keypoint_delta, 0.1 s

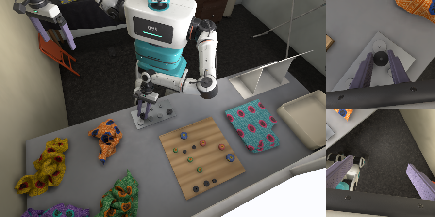R -442 530 661, 0 100 0, -94 0 34, 128. L -81 901 500, -15 91 -37, -93 -1 36, 35. Base. Camera 954, 4 85 52, 100 -5 0

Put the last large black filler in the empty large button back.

L493501482507499497496499502 B500500500
